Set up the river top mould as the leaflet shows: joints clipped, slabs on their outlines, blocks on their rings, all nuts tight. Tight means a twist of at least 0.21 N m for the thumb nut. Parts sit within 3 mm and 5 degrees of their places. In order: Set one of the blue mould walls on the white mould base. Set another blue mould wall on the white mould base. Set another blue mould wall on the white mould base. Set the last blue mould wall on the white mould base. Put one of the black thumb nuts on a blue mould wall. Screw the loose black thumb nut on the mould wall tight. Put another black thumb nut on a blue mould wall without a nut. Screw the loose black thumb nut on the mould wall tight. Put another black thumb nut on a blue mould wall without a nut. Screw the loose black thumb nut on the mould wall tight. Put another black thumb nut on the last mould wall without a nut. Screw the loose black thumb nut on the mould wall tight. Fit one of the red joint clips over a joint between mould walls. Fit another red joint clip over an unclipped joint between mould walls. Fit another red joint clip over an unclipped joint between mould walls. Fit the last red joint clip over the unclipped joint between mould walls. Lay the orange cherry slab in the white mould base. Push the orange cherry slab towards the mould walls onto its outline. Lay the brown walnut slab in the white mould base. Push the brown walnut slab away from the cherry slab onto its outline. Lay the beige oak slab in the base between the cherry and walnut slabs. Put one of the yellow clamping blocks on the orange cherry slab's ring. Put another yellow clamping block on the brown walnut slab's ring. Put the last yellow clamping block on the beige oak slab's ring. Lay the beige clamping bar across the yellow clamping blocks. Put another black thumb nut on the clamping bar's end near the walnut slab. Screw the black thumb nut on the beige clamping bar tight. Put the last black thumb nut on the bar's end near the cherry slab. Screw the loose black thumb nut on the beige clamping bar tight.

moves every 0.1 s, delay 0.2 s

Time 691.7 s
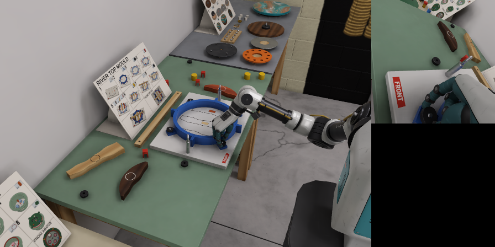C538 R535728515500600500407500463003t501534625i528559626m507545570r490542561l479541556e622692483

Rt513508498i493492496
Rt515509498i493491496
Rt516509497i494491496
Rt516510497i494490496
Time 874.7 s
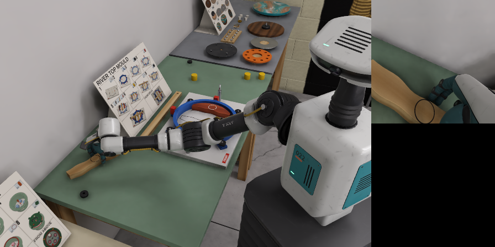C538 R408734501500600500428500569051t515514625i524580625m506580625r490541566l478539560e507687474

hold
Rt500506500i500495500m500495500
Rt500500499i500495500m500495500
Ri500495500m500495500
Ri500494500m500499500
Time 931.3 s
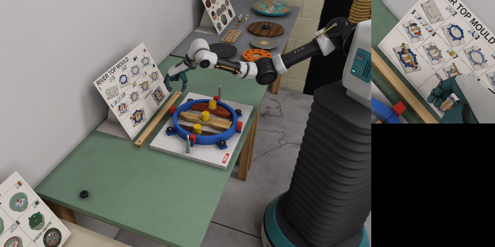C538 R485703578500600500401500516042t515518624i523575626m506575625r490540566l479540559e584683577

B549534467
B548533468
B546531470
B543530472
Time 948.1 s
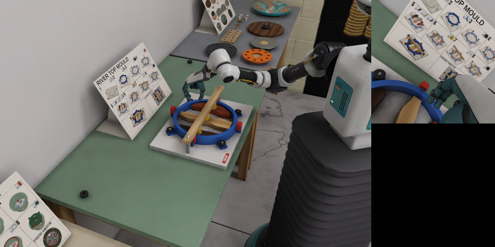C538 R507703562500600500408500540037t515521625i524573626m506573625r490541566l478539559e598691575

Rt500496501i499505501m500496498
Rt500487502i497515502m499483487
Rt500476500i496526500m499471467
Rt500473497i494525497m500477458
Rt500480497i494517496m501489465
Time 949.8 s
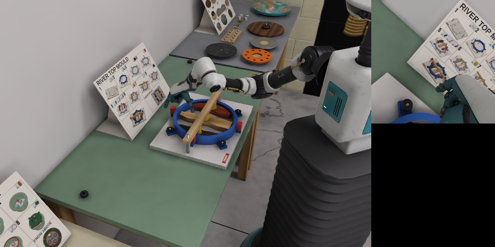C538 R483703531500600500403500526072t515488623i515606624m506543575r490541566l478539559e566692554

B547521571
B544520567
B541519561
B536516554
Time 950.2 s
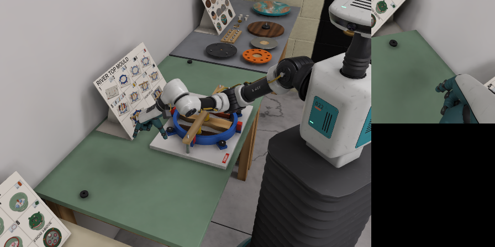C538 R458703484500600500400500505072t515488623i515606624m506543575r490541566l478539559e536691525

B528512542
B519508529
B510504515
hold
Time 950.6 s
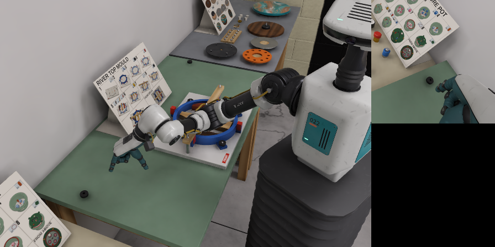C538 R446703448501600500400501491072t515488623i515606624m506543575r490541566l478539559e519691504

hold
hold
hold
hold
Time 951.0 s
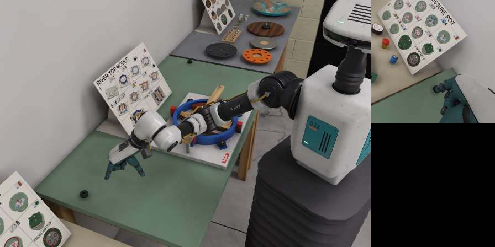C538 R446703446500600500401500489072t515488623i515606624m506543575r490541566l478539559e519691502

hold
hold
hold
R499498500t500502501i500499501
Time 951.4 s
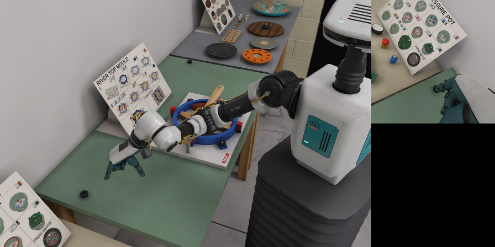C538 R446703445500600500401500489072t515488623i515606624m506543575r490541566l478539559e519691502

R490498502500501500500t500517502i500488502
R478498504500502500500i500488502
R464499508500504500500t501512500i500489500
R454499510500504501500
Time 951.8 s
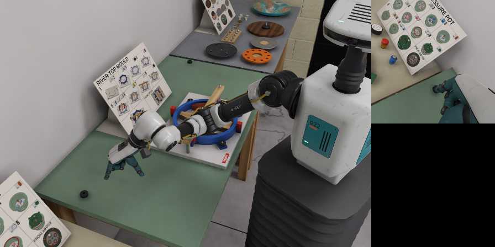C538 R443703446500600500401500490060t515495625i515597626m506543575r490541566l478539559e517691500

R449499511500505501500t500500498i500498498
R448499512500505501500t499502498i499492499
R448501512501505501500t499510500i499488500
R450505512501505501500t500511500i500488500
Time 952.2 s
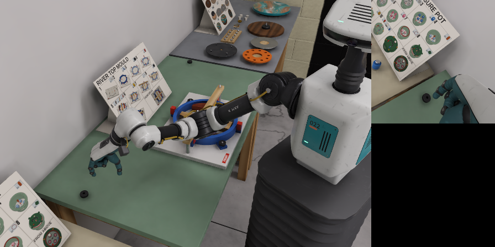C538 R425703450501600499400501496047t515504625i515590625m506543575r490541566l478539559e510689489

R459519509t500511500i500495500
R469533508500503501500t501500500i501497500
R484544505t500508499i501488498m500500498r500500499l501500499
R495545502t500501500i500497500m500500499r500500501l501500500
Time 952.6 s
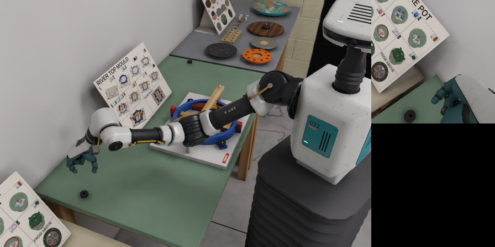C538 R406709454501600500400501501029t515516625i515578625m506543574r490541566l478539559e504685477

R501540500t501512498i501489498m500500498r500500499l501500499
R502530500t500499500i500505501m500500501r500500501l500500501
R502515500
Ri499507501
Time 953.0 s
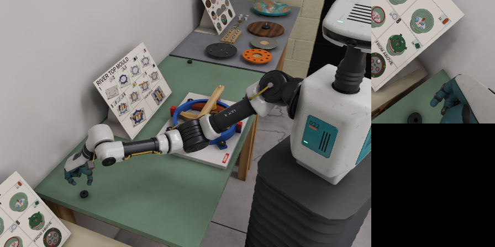C538 R403727455501600500400501502018t516523624i516569624m506543573r490541565l479539559e506688474

hold
hold
hold
hold
hold
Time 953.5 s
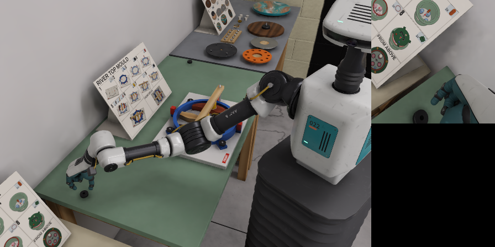C538 R403728455500600500400500502026t515518624i515575625m506543574r490541566l479539560e506688474

R502497500
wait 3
R501499501
R501501500
R501502500
R501503499500500501500
R501504500
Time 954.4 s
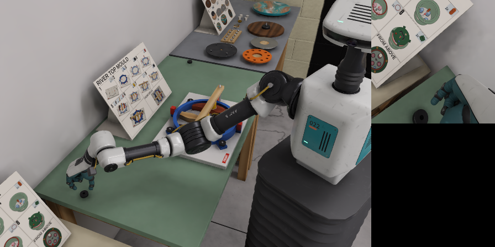C538 R403729455500600500400500502026t515518624i515575625m506543574r490541566l479539560e506688474

R502505500
R502504500
R502503500
R501503500
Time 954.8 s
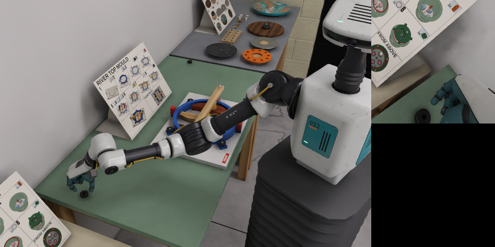C538 R403732455500600500400500502026t515518624i515575625m506543574r490541566l479539560e507689473

R501504500
R502504500
R502503500
R502503500
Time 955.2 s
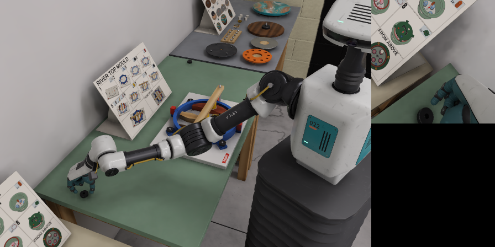C538 R403734455500600500400500502026t515518624i515575625m506543574r490541566l479539560e507689473

R501503500
R501503500
hold
hold
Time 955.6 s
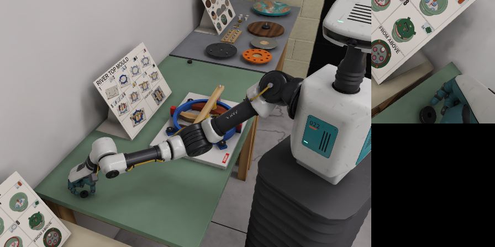C538 R403736455500600500400500502026t515518624i515575625m506543574r490541566l479539560e507689472

hold
Rt500505500i500495500
hold
Rt500505500i500495500
Rt500504500i500495500
Rt500504500i500495500
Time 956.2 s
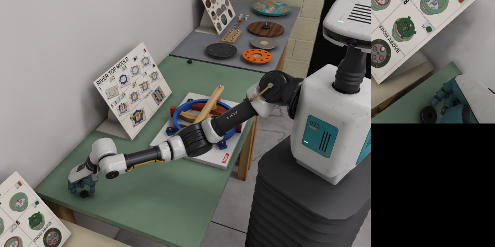C538 R403736455499600500400499502020t515522624i515572625m506543574r490541566l479539560e507689472

Ri500494500
Rt500504500i500494500
Rt500504500i500494500
Rt500502500i501496499
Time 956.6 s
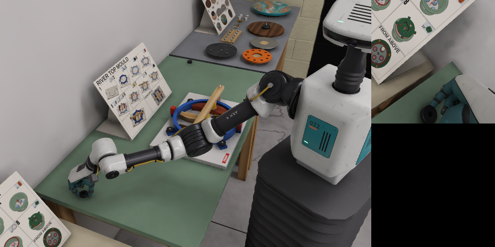C538 R403736455499600500400499502015t515526624i515568626m506543574r490541566l479539560e507689472

Rt500507498i501491497m500500499r500500498l500500498
Rt501512496i502486495m500500497r500500497l501500497
Rt501514496i502486496
R502491500t501515496m500500497r500500497l501501497
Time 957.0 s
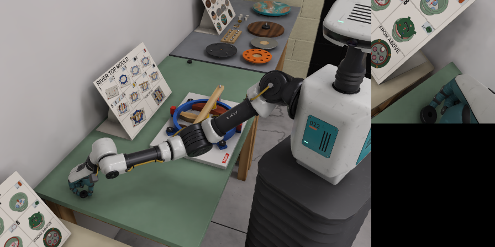C538 R403736455499600500400500502013t515526624i515565625m506543573r490541565l478539559e507689472

R502479500m500500497r500500497
R501462500m500500497l500500498
R501449500t502514496m500500497r500500497l500500498
R501442499
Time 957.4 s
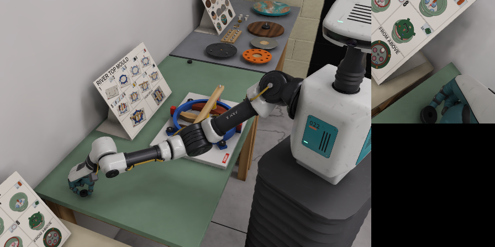C538 R403732455500600500400500502012t514527624i516565625m506544569r490541561l479540555e507689474

R501441500t503514497m500500497r500501497l500501498
R501449500
R501458500i501486496m500500497r500501498l500501498
R502472500
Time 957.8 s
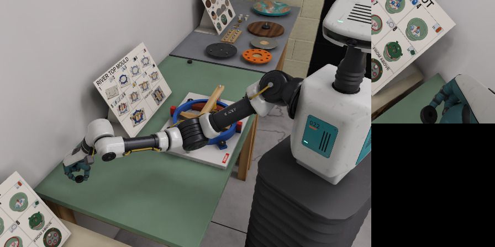C538 R403711455499600500400499503012t515527624i516565625m506544566r490541558l479540553e503684476

R502485500
Ri502486496m500501499r499501499l500501499
hold
hold
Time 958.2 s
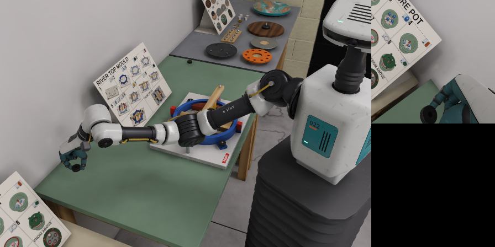C538 R403702455499600500400500502012t516527624i515565625m506544564r490541557l478541551e501681476

hold
hold
B495501500
B487502500
B477504500
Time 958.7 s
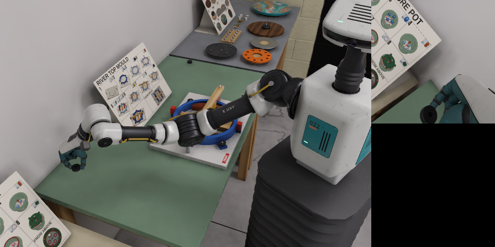C538 R403702455500600500400500503012t516527624i515565625m506544563r490542556l478542551e502681476

B468506500
B459507500
B451508500
B445510500
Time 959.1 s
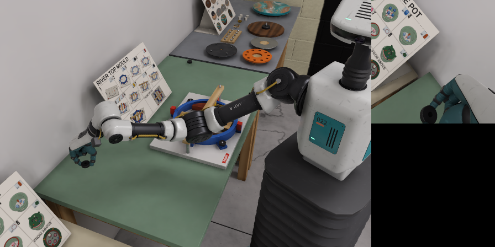C538 R417702464500600500400500503012t516527624i515565625m506544563r490542556l478542551e513681484

B440511501
B436511501
B432512500
B430513500
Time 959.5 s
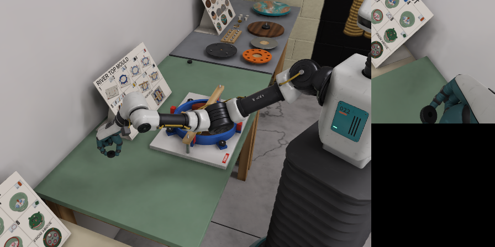C538 R439702477500600500400500502012t516527624i515565625m506544563r490542556l478542551e534681496

B429513500
B431512500
B433512500
B438511500
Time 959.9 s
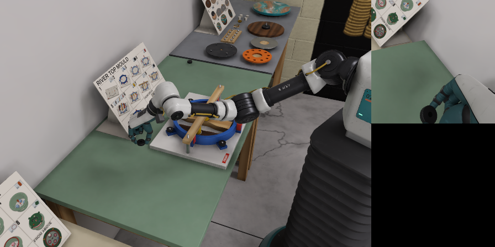C538 R465702493499600500400499502012t516527624i515565625m506544563r490542556l478542551e560681512

Rt500514496r500501499 B442510500
B449509500
B457508500
B464506500
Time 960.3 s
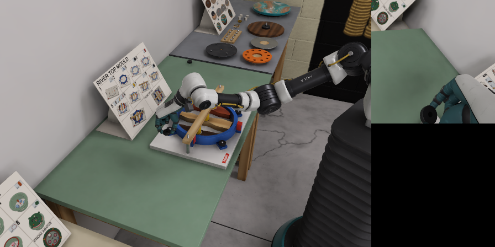C538 R485702506499600500400499502012t514527624i515565625m506544563r490543556l478542551e581681525

B473505500
B483503500
hold
hold
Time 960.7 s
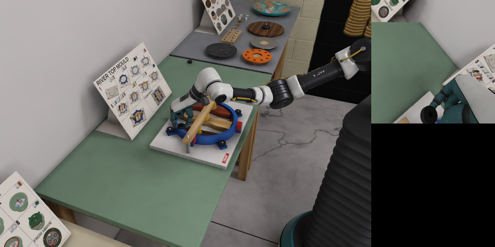C538 R494701512499600500400499502012t514527624i515565625m506544563r490543556l478542551e591681531

hold
Rt503514496
hold
hold
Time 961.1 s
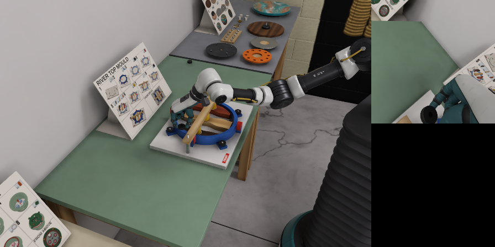C538 R493702511500600500400500502012t514527624i515565625m506544563r490543556l478542551e591681531

R511497497500504500500
R517499492500508500500
R518504491500509500500
R514508493500507500500
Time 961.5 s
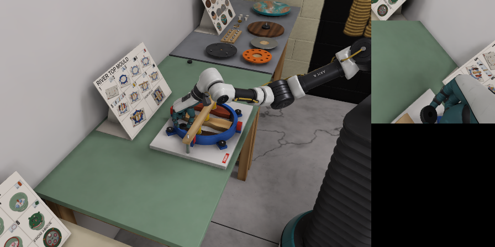C538 R496702510500600500400500507012t515527624i515565625m506544563r490543556l478542551e593683532

R509507497
hold
hold
hold
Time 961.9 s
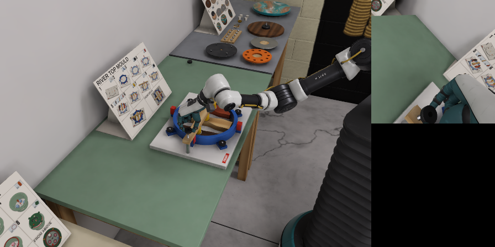C538 R500705508500600500401500513012t515527624i515565625m506544563r490543556l478542551e595686531

R501498499
R501500498
R500502498500501500500
R500504498
R500504499
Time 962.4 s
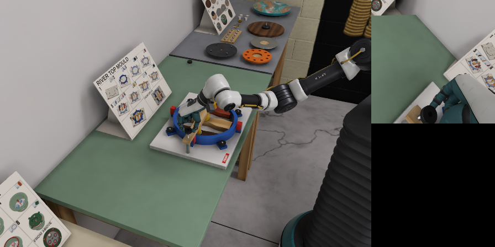C538 R499705508500600500401500513012t515527624i515565625m506544563r490543556l478542551e595686531

R501504500
R502504501
R502504500
R502504500
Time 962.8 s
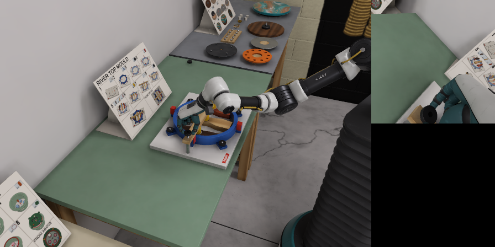C538 R499708507500600500401500514012t515527624i515565625m506544563r490543556l478542551e595687530

R502504500
hold
hold
hold
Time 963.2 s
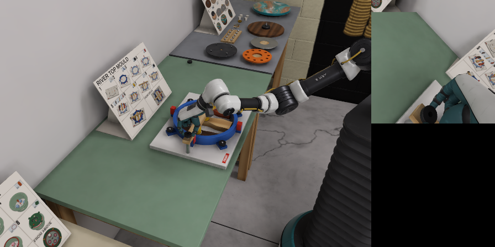C538 R499710508500600500401500514012t515528624i515566625m506544563r490543556l478542551e596688530

Rt501509498i502491498m500500501r500500501l500500501
Rt500498500i500502500m500500502
Rt499495500i500505500m500500503r500499502l500499502
R501498499t495496500i505503500r500499502
Rt488500500i511499500m500500502r500499502l501499502
Rt485505500i515494500m500500502r500500502
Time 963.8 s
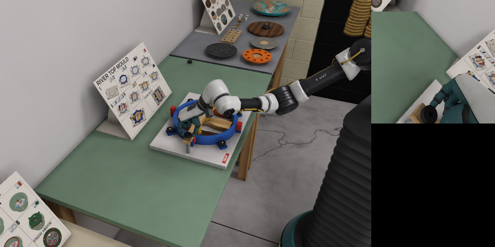C538 R499710507500600500401500514018t512524624i518570626m506544566r490542558l478541553e596688530

Rt487508500i513493500l501500502
Rt496509500i505492499m500500502r500500501
Rt504511499i497489498r500500501
Rt509513499i492487497
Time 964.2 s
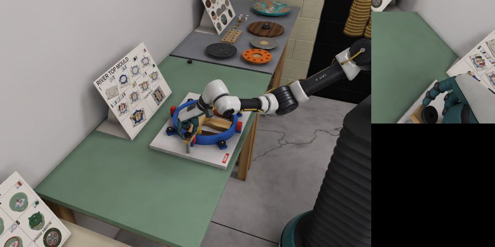C538 R499710507500600500401500514008t498531624i532562625m506544568r490542560l478541554e596688530

Rt511508499i493490497r500500501
Rm500500501
Rt511508499i494491497l500500501
Rt512508498i494491496
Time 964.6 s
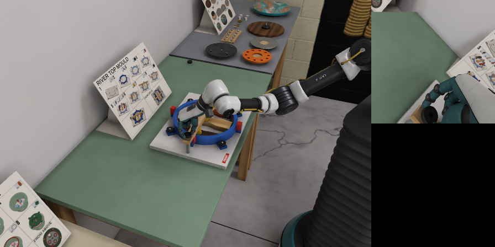C538 R499710507500600500401500514004t502533624i529560626m506544569r490542561l478541555e596688530

Rt512509498i493491496
Rt513510497i493490496
Rt512511497i493489496
Rt512512496i495488496
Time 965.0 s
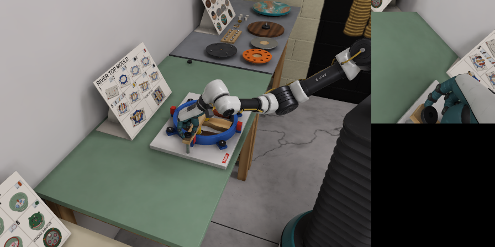C538 R499710507500600500401500514011t508529625i522565626m506544570r490542561l478541556e596688530

Ri496487496
Rt505500499i497500499
Rt502498499i498503499
Rt501496500i500504500
